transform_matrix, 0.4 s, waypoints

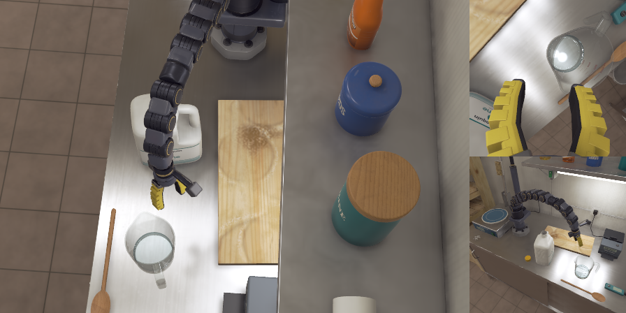R 588 -133 258, 29 11 -95, 69 -71 13, 44. Camera 1089 -8 1746, -38 1 -93, -6 100 4
matrix: 0.663 0.690 0.292 0.588 0.694 -0.712 0.107 -0.133 0.282 0.131 -0.950 0.258; gripper: 0.044

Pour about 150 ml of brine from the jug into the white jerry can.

matrix: 0.875 0.363 0.321 0.603 0.342 -0.932 0.120 -0.131 0.343 0.005 -0.939 0.204; gripper: 0.042
